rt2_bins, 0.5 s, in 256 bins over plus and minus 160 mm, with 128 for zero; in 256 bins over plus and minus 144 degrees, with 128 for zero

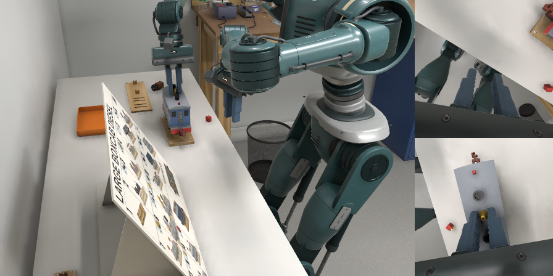R 422 -107 980, 0 26 -97, 100 0 0, 13. L 295 29 953, 0 0 -100, 34 -94 0, 24. Base. Camera 610 1044 1485, -21 -84 -49, -97 24 0

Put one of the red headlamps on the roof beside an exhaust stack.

0 128 128 128 128 128 128 197 128 128 128 128 128 128 200 128 128 128
